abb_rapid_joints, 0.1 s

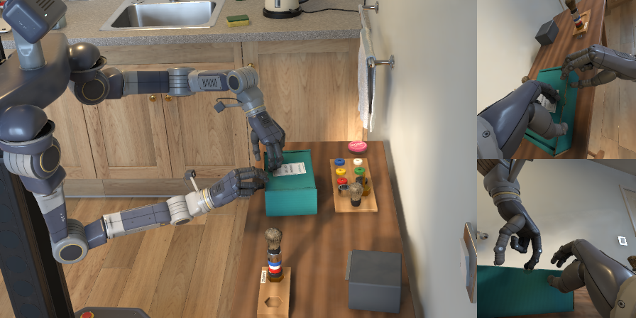R joints -71 14 47 79 30 29 -17, 585 28 81, 91 36 -22, 35 -32 88, 24, tips 15 27 125, 24 66 125, 6 66 125, -10 40 66, -21 39 60. L joints 34 77 -71 76 78 -71 -10, 589 113 94, -3 5 -100, -67 74 6, 50, tips 15 -14 124, 24 -79 125, 7 -79 125, -10 -40 66, -22 -39 60. Torso joints 500. Base. Camera 750 -1476 1000, -13 86 -49, 99 11 -7
T_ROB_R: MoveAbsJ [-70.5,14.5,46.6,79.2,29.7,28.5,-16.9], vmax, fine, tool0;
T_ROB_R: g_MoveTo 23.9;
T_ROB_R: Set_thumb [14.8,27.4,124.8];
T_ROB_R: Set_index [24.2,66.1,125.4];
T_ROB_R: Set_middle [6.0,66.5,125.0];
T_ROB_R: Set_ring [-9.8,40.1,65.8];
T_ROB_R: Set_little [-21.4,38.9,59.7];
T_ROB_L: MoveAbsJ [33.7,77.2,-71.2,75.7,77.8,-71.2,-10.3], vmax, fine, tool0;
T_ROB_L: g_MoveTo 50.4;
T_ROB_L: Set_thumb [14.6,-13.8,124.3];
T_ROB_L: Set_index [23.8,-79.3,125.2];
T_ROB_L: Set_middle [6.7,-79.2,124.9];
T_ROB_L: Set_ring [-9.9,-39.9,66.4];
T_ROB_L: Set_little [-21.6,-39.2,59.6];
Set_torso [499.6];
Set_base [0.0,0.0,0.0];

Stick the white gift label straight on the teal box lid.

T_ROB_R: MoveAbsJ [-70.2,14.7,46.4,78.9,29.3,28.6,-16.6], vmax, fine, tool0;
T_ROB_R: g_MoveTo 23.5;
T_ROB_R: Set_thumb [14.1,27.9,124.9];
T_ROB_R: Set_middle [6.0,66.6,125.0];
T_ROB_R: Set_ring [-9.8,40.0,65.7];
T_ROB_R: Set_little [-21.0,38.9,59.0];
T_ROB_L: MoveAbsJ [33.9,77.1,-71.3,76.1,77.9,-71.6,-10.1], vmax, fine, tool0;
T_ROB_L: g_MoveTo 50.5;
T_ROB_L: Set_thumb [14.6,-14.0,124.3];
T_ROB_L: Set_index [23.9,-79.2,125.2];
T_ROB_L: Set_middle [7.1,-79.8,125.3];
T_ROB_L: Set_ring [-10.0,-39.8,66.3];
T_ROB_L: Set_little [-20.9,-39.2,59.0];
Set_base [0.2,-0.1,0.0];
